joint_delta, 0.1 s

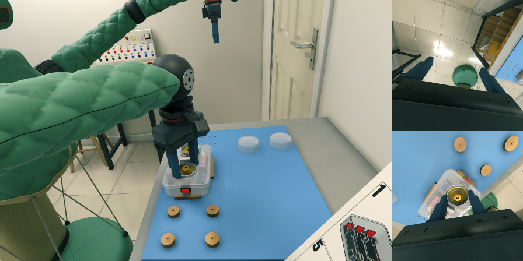R joints 119 55 -113 120 -75 83 101, 659 -251 69, 0 0 -100, -65 -76 0, 49. L joints 127 52 -109 97 113 -98 43, 762 339 259, 0 0 -100, 0 -100 0, 110. Torso joints 451. Base. Camera 738 -693 402, -9 87 -48, 99 4 -11

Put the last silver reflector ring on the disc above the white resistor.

R504498502499500504501515 B500500500
